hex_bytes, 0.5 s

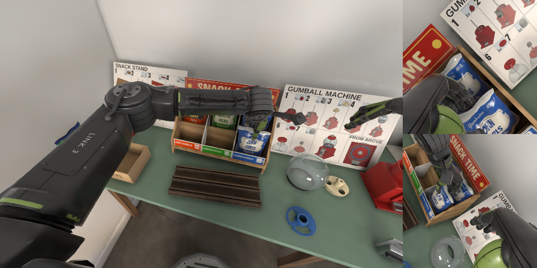R 372 245 218, -2 100 0, -31 0 95, 96, tips 15 -12 123, 21 106 124, 4 106 125, -13 107 122, -28 104 102. L 204 410 416, 2 100 3, -46 4 -89, 37, tips 15 -21 125, 21 -73 125, 4 -73 125, -12 -74 122, -27 -76 109. Base. Head 9 45. Camera 582, 0 71 70, 100 0 0

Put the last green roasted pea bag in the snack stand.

8008008008008008000008008008008008008008008008008008008008008008004FE96B60D8107C35FE9CD800800800800800800800800800800800800800800800800800800800800
